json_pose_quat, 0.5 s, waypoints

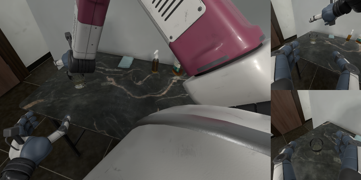R 703 -288 226, 88 -24 -42, -26 -97 1, 113, tips 0 -67 145, 23 64 146, 0 64 147, -23 64 147. L 513 -72 173, 69 -70 -18, -71 -70 1, 95, tips 0 57 145, 23 -56 147, 0 -55 147, -23 -56 147. Camera 127 -61 575, 47 -53 -71, -75 -66 0
{"right": {"position": [0.703, -0.288, 0.226], "rotation": [0.074, 0.835, -0.108, 0.534], "gripper": 0.113, "thumb": [0.000, -0.067, 0.145], "index": [0.023, 0.064, 0.146], "middle": [0.000, 0.064, 0.147], "ring": [-0.023, 0.064, 0.147]}, "left": {"position": [0.513, -0.072, 0.173], "rotation": [0.250, 0.709, -0.294, 0.590], "gripper": 0.095, "thumb": [0.000, 0.057, 0.145], "index": [0.023, -0.056, 0.147], "middle": [0.000, -0.055, 0.147], "ring": [-0.023, -0.056, 0.147]}}

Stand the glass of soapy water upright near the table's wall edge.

{"right": {"position": [0.704, -0.288, 0.177], "rotation": [0.072, 0.836, -0.109, 0.532], "thumb": [0.000, -0.067, 0.146], "middle": [0.000, 0.063, 0.147], "ring": [-0.023, 0.063, 0.146]}, "left": {"position": [0.514, -0.072, 0.124], "rotation": [0.253, 0.711, -0.291, 0.588], "thumb": [0.000, 0.058, 0.145], "middle": [0.000, -0.056, 0.147]}}
